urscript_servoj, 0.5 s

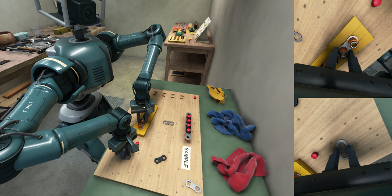R joints 103 71 -121 133 -100 74 -93, 315 -271 877, 0 0 -100, -42 -91 0, 23. L joints 110 -6 -118 98 -71 59 28, 340 -81 897, -1 0 -100, -91 -40 1, 26. Torso joints 382. Base. Camera 492 -609 1444, -19 78 -59, 97 24 1
servoj([1.7917, 1.2397, -2.1067, 2.3238, -1.7402, 1.2852, -1.6151]) # right
rq_move(202) # right
servoj([1.9171, -0.0968, -2.0525, 1.7180, -1.2464, 1.0353, 0.4824]) # left
rq_move(195) # left
set_torso([0.382])
set_base([0.000, 0.000, 0.0000])

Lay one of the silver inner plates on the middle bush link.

servoj([1.8283, 1.1171, -2.0139, 2.3421, -1.6335, 1.3448, -1.2478]) # right
rq_move(254) # right
servoj([2.0201, -0.0070, -1.9666, 1.7137, -1.1324, 1.1483, 0.5186]) # left
